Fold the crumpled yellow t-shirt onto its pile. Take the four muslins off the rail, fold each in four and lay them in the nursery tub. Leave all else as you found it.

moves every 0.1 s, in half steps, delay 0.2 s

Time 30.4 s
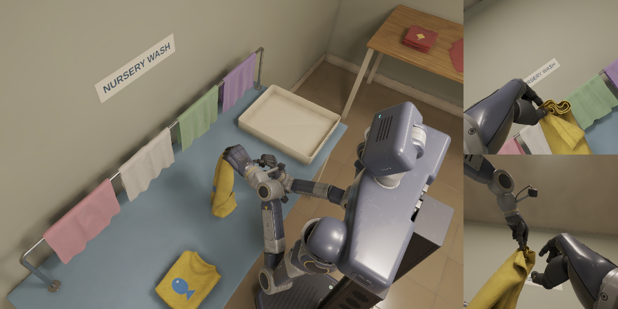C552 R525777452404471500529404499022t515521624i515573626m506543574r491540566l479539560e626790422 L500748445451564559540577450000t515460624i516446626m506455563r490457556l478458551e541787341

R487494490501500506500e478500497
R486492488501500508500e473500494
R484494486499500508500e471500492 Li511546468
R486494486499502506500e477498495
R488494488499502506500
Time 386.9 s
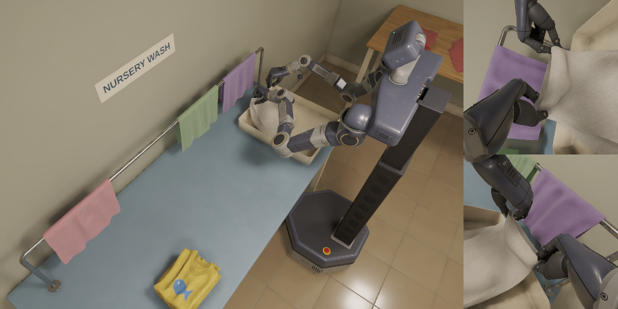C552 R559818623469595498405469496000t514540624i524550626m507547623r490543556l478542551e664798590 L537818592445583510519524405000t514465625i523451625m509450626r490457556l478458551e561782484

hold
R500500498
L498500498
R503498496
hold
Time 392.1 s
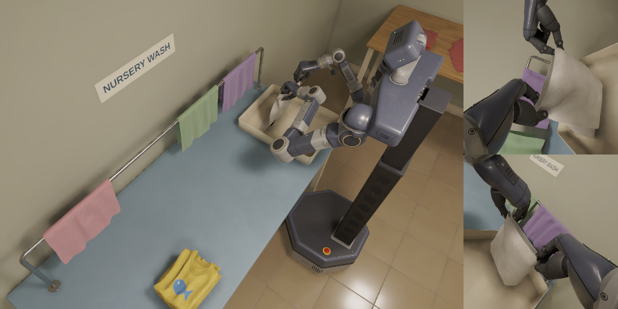C552 R593793602461592498408461496000t514540624i524550626m507547623r490543556l478542551e680809569 L571793571447583519516531406000t514465625i523451625m509450626r490457556l478458551e560784474

R536534475499500504500 L536536473504502501500
R534536476 L534536474504502501500
R534538476502500502500 L532536476502502498500
R534540476499500504500 L532540476502502498500
R531542478 L532542476e512510471
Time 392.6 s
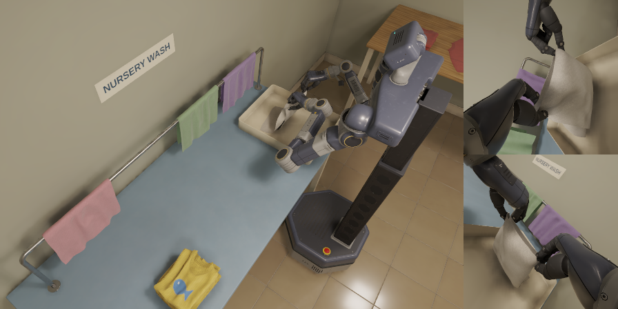C552 R603803595459591498409459496000t514540624i524550626m507547623r490543556l478542551e682812546 L581803564448582522515534407000t514465625i523451625m509450626r490457556l478458551e566791467

R529544478500500502500 L529544478504502501500e508506473
R529544480502500502500 L525546479e506506475
R525546483500500502500 L525546481502502498500e505504478
R520548487500500502500 L522546485502502498500e504500482
R520550489500500502500e485486462 L518550486502500498500e502500486
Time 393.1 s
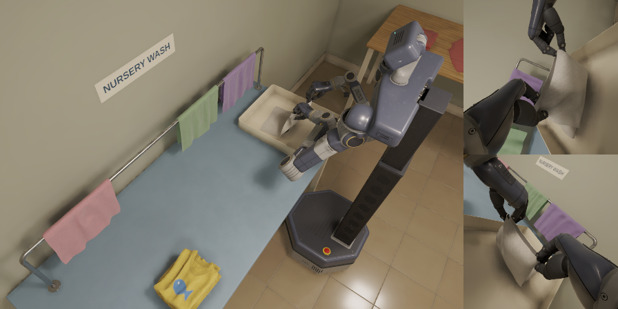C552 R611815589456590498411456496000t514540624i524550626m507547623r490543556l478542551e680808526 L588815558448582525513537408000t514465625i523451625m509450626r490457556l478458551e569793460

R518550488500500502500e484488470 L516552486502500498500
R516552490500500502500 L514552488502502500500
R513550492500500502500 L511550491502502500500
R509530495 L509530495
L505508497
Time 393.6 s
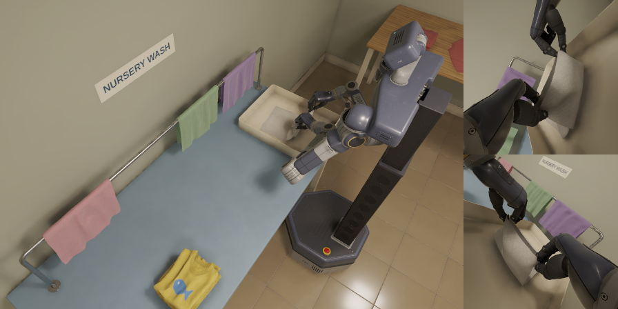C552 R615830586453589498412453496000t514540624i524550626m507547623r490543556l478542551e677804518 L593830555449581528513539409000t514465625i523451625m509450626r490457556l478458551e570794457

hold
hold
hold
hold
hold
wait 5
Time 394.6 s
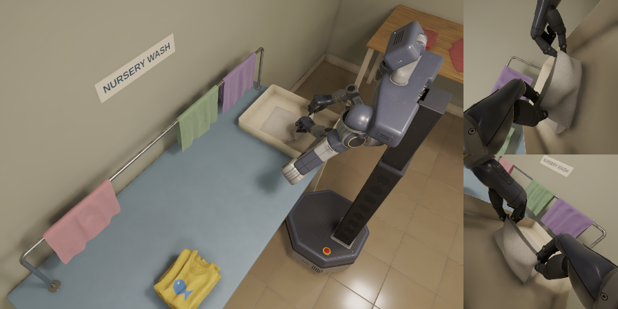C552 R616832586453588498412453496000t514540624i524550626m507547623r490543556l478542551e677804518 L593832555449582528513539409000t514465625i523451625m509450626r490457556l478458551e570794457

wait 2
R489478507500500498500 L491478505498498498500
R476458513501500494500 L478458513496498497500
R472458516501500492500 L473458517494498497500
R469466518501502492500 L472466516494498497500
R467474520501502492500 L470474516494496497500
R463482519501502490500 L467482518495496495500
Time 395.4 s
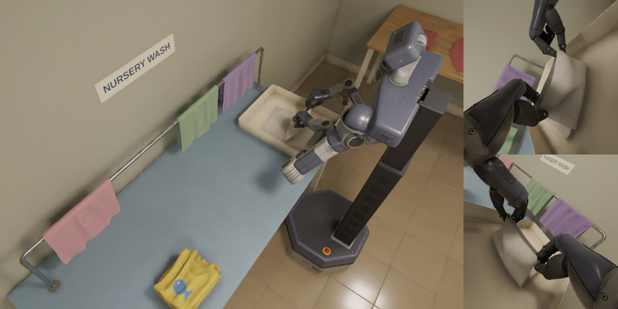C552 R609824589458591498409458496000t514540624i524550626m507547623r490543556l478542551e679808526 L587824558451584524516535408000t514465625i523451625m509450626r490457556l478458551e569793458

R459490521499502490500 L463488521492496497500
R456492524499500490500 L459492523492496497500
R454492526501500490500 L458494525493496495500
R456496526501502490500 L458494525493496495500
R456500524501502490500 L461498521492496497500
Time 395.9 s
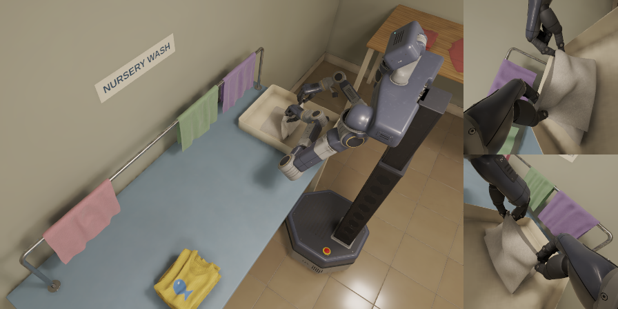C552 R598821596468595499405468496000t514540624i524550626m507547623r490543556l478542551e682812546 L577821564454587515521527406000t514465625i523451625m509450626r490457556l478458551e567792463

R459504521501502490500 L461504519492496497500e481482522
R461512521501502490500 L461512519493496495500e483482520
R460520523501502490500 L461518521493496495500e490488517
R461524521501500492500 L463526519494498497500e492490517
R463528519501500492500e487486553 L465530517494496497500
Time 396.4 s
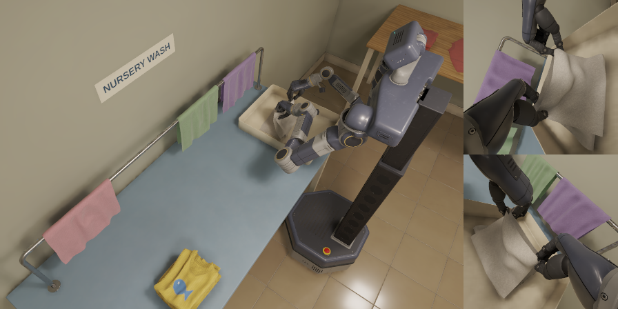C552 R586824603478598499402478498000t514541624i524550626m507547623r490543556l478542551e680810566 L566824570457590506525519405000t514465625i523451625m509450626r490457556l478458551e564788469

R465530519501502492500 L468530516492496497500
R469532520501502492500 L470530516494498497500
R470534516501500492500 L470534514494498497500
R472536514501500492500 L472536512494498497500
R474540515501502494500 L474540513496498497500
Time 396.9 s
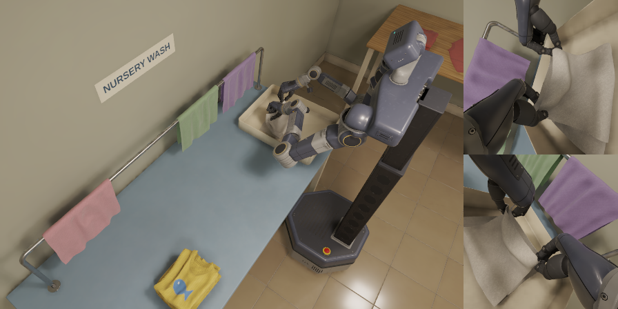C552 R576832608487599500401487498000t514541624i524550626m507547624r490543556l478542551e675806578 L557833575460592499529511405000t514465625i523451625m509450626r490457556l478458551e563786475

R478540513501502494500 L479540509496498497500
R489526507 L487524504
L496508499
hold
hold
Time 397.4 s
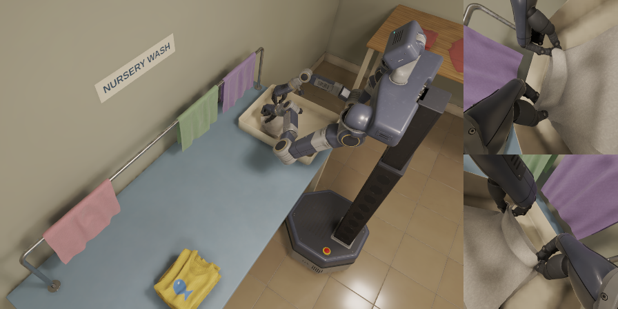C552 R571840611491600500400491499000t514541624i524550626m507547624r490543556l478542551e671804582 L552840578462592496530508405000t514465625i523451625m509450626r490457556l478458551e563786478

hold
hold
hold
R498500500500502486500 L498500500489494492500
R496502499500502474500 L496502501478488485500
R496502501500502470500 L495502503476488483500e491468553
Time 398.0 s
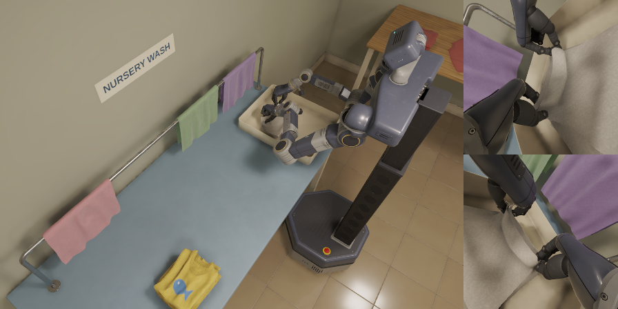C552 R571840611493600499400493499000t514541624i524550626m507547624r490543556l478542551e670803584 L552840577463593495531507405000t514465625i523450625m509450626r490457556l478458551e563785480

R496502501500504470500 L497500504476490483500
R496500499500504470500 L497500504476490483500
R496502499500504468500 L498500502476488483500
R496502499500504470500 L496500501476488483500
R496502499502502472500 L496502501478490485500
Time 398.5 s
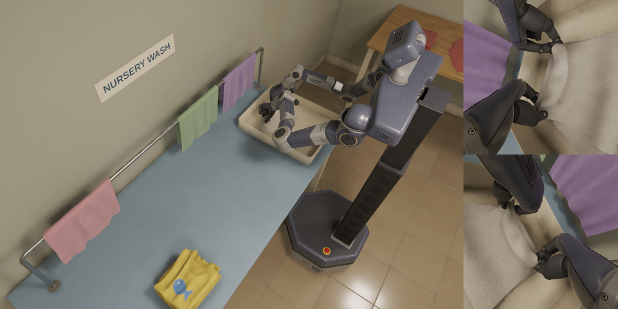C552 R570841611521598499402521502000t514541624i524550626m507547624r490543556l478542551e657794592 L551841578480593469540479411000t514465625i523450626m509450626r490457556l478458551e563778494

R500500500502502482500 L500500500485494490500
R502498498501500494500 L500498498
hold
hold
hold
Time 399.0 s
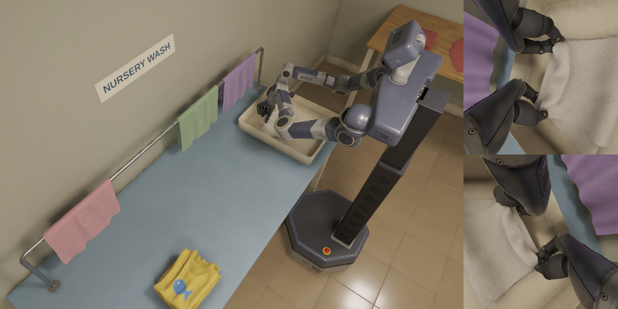C552 R570841611538593498408538504000t514541624i524550626m507548624r490543556l478542551e650790595 L551842578492589456543463418000t514465625i523450625m509450626r490457556l478458551e565775501

R500500500t503514494i497492497m499497498r500500501l500500501 Lt502481493i498509496m497508495
Rt502502498i499503500m500507501r501498503 L498498498t501493497i500497500m498497498r500502503l500500502
R500496500t501488500i500515501m501516501r500498505l501498504 Lt501507499i501485501m499485499r500501505l501503505
R500496500t501483501i500518500m501517501r500498508l501497507 L498496498t501512500i500482501m499482500r500501506l501502504
R500496500t500483501i499517498m500519501 L500496500t500514500i499482499m499484500r500501504l500501503
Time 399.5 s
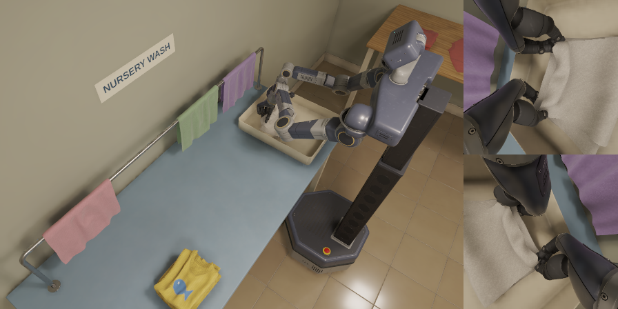C552 R570841611538593498407538504000t514540623i524553626m506551624r490541558l478542552e650789595 L551841578492589456543463417001t514463624i524447626m507447625r490458558l478459552e564775501

R498496498t500492500i499508499m499510501r500500504 L500496500t500507500i499492499m499493500r500500502l500500502
R498496498i499504499m499504501r500500502l500500502 L500496500m500498500r500500502
Ri500499500m500499500 L498496500r500500502l500500502
R500496500m500499500 Lr500500502
L500496500r500500502l501500502
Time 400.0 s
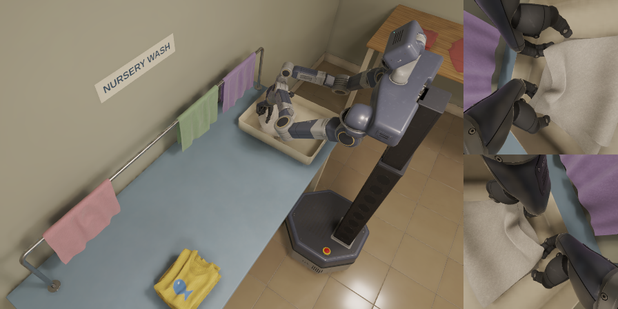C552 R570841612538593499407538504033t515524624i523572625m506571625r490540566l478539559e650789595 L550841579492589456543463417032t515476624i523429625m506430625r490459564l478461557e564774501

R500498498 Ll501500501
Lr500501501
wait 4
L503498496
hold
hold
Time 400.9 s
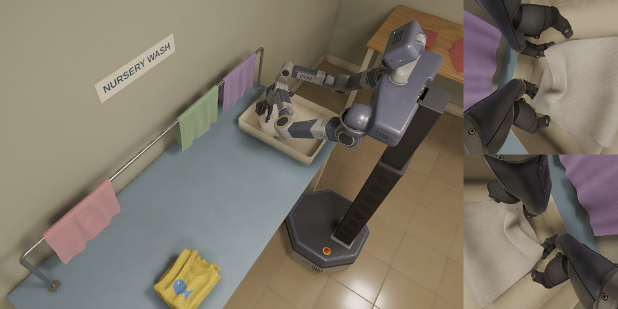C552 R569841612538593499407538504032t515523624i523570625m506570625r490540566l478539560e649789595 L550840579492589456543463417032t515476624i523430625m506430625r490460566l479461559e564774502

hold
R487476508 L487476506
R477452519 L474454515502500500500
R481444518501498506500 L477446509506502501500
R494448511502494512500 L486450498510506501500
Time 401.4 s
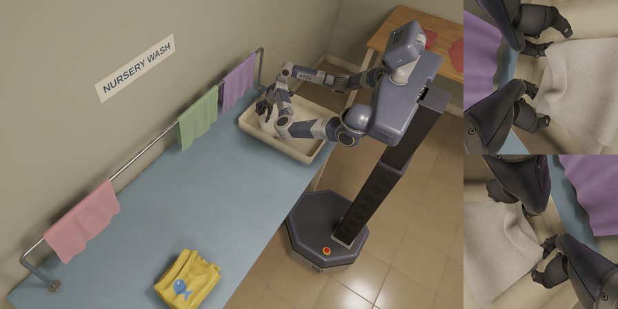C552 R567837613537593499407537503032t515523624i523570625m506570625r490540566l478539560e646785596 L548837580491590456543464417032t515476624i523430625m506430625r490460566l479461559e564772503

R503450505503490519500 L493450491518512502500e470494455
R510450499503488523500 L496450485524516503500
R512452498503488525500e539516507 L497450479526516502500
R514452500504486527500 L495452477526518502500
R516454498504486527500 L495454475524518501500
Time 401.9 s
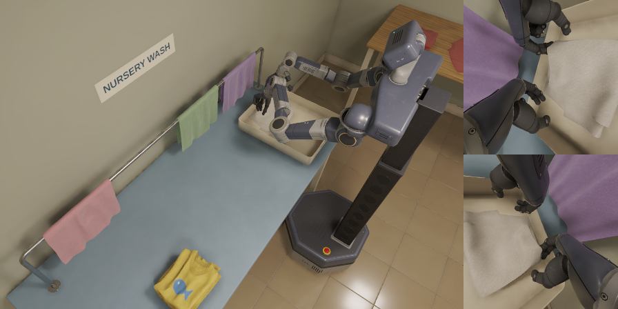C552 R566823616522597503403522497032t515523624i523570625m506570625r490540566l478539560e653788599 L545823580486595472535478409032t515476624i523430625m506430625r490460566l479461559e556772490

R517454496504486527500 L498456473524516501500
R521456495503486525500 L498458469526516502500
R525458493503488525500 L499458465526516504500
R530460490504488527500 L499458462524516503500
R534460487504486527500i500499501 L502460458524518501500
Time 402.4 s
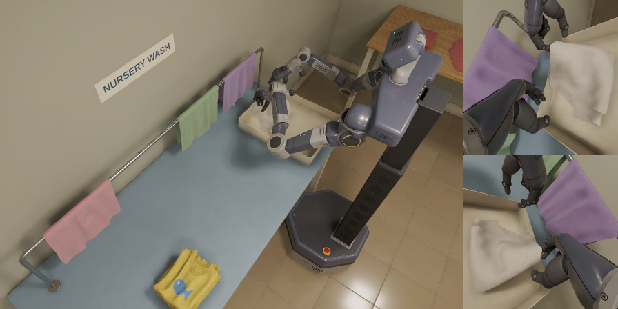C552 R570811616496600508401497484032t515523624i523570625m506570625r490540566l478539560e664794596 L543811574481598499519503402032t515476624i523430625m506430625r490460566l479461559e555777470

R541462481503486525500 L504462454526518502500e518518426
R543466482503486523500 L506466454524516501500
R528478488502492514500 L506478471514508502500
L503494490504502501500
Ri500500499
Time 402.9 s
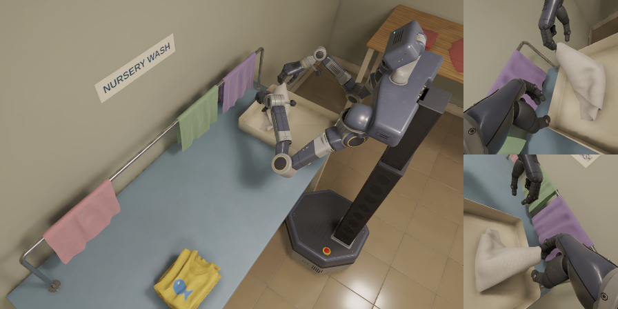C552 R579801612471595510407475472031t515523624i523570626m506570625r490540566l478539560e674801588 L544801563481595524504525403032t515476624i523430625m506430625r490460566l479461559e560783452

hold
hold
Ri501501500
hold
R505498497
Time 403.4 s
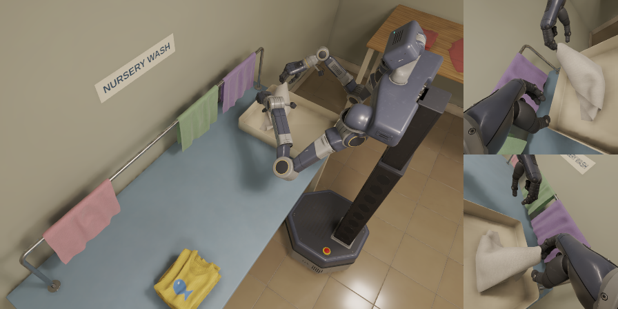C552 R579801612471595510408475471031t515523624i524570625m506570625r490540566l478539560e674801588 L544801563481595525503526403032t515476624i523430625m506430625r490460566l479461559e560783452

hold
Ri499500500
hold
hold
hold
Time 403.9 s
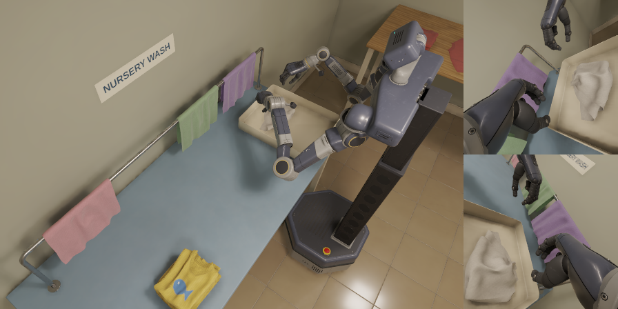C552 R579800612471595510408475471032t515523624i524570625m506570625r490540566l478539560e674801588 L544801563481595525503526403032t515476624i523430625m506430625r490460566l479461559e560783452

hold
hold
R516498504496500499500t500495500i500505500m500505500 L509514523498506498500t500505500i500496500m500496500
R531498508494502497500 L515532551495512495500t500511500i500489500m500489500
R539500513495504495500 L516538559495514493500
R538500515495504495500 L516536559495514493500
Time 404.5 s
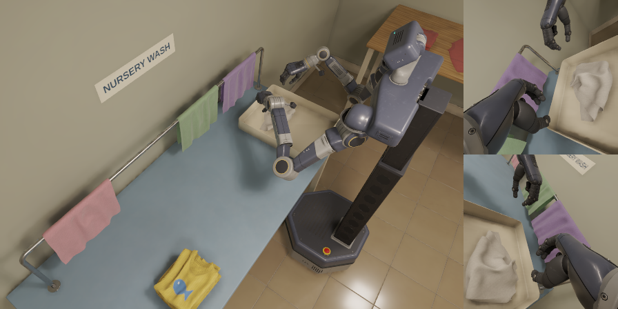C552 R581800612471595509407475472037t515521624i523573625m506573625r490540566l478539560e675801588 L545803567483596524501525403037t515479624i523427625m506427625r490460566l479461559e559782457

R539498511495504495500 L518536557495514495500
R537498511495504495500 L518536557497514495500t500501500
R537498511495502495500 L517534555497514494500e496486560
R537498511495502495500 L517536555497514494500e499486563
R537498511495504495500 L516536557497512495500e505488567
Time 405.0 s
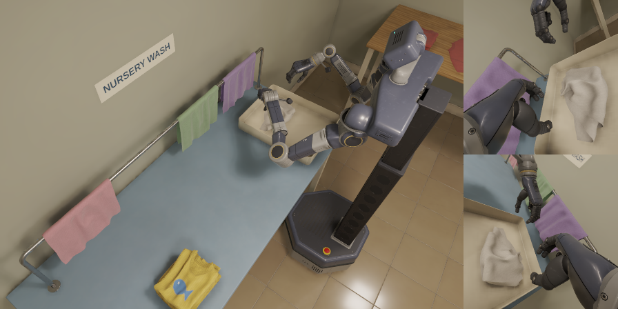C552 R592801616476597505405478477041t515519624i523575625m506575625r490540566l478539560e678802587 L550814583492598520489519403053t515487624i523419625m506419625r490460566l479461559e557779473

R537498511493504495500 L516536557497512495500
R537498511495504495500 L516536557495514495500
R537500511495504495500 L516536557495514495500
R537500511495502495500 L516536557497514494500
R533498511495502495500 L515534551497512495500
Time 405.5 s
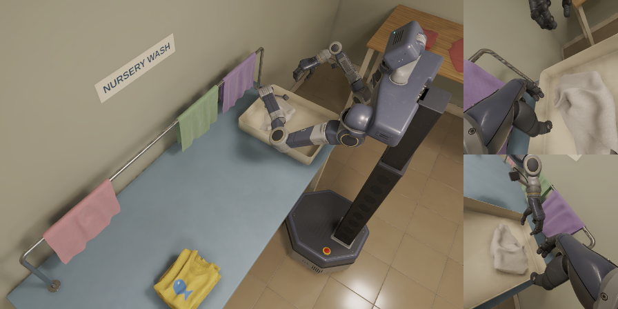C552 R602800620480598500404481481041t515519624i523575625m506575625r490540566l478539560e681802587 L554825600500599515477515404054t515488624i523419625m506419625r490460566l479461559e560775494

R522498505 L510520530498506498500
R508498499
hold
hold
hold
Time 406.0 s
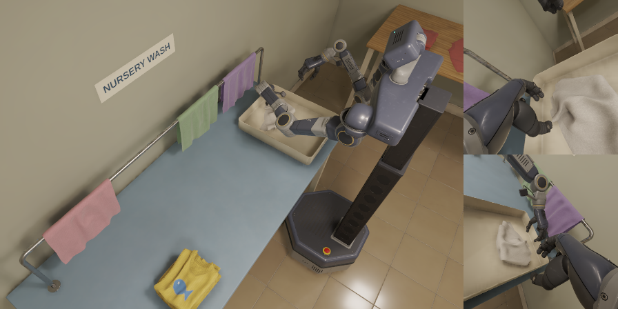C552 R608801622483598497403482483041t515519624i523575625m506575625r490540566l478539560e683802587 L557831609504599513470514405054t515488624i523419625m506419625r490460566l479461559e566773505

hold
R500500500
R500500500 L503498496
L503498496
hold
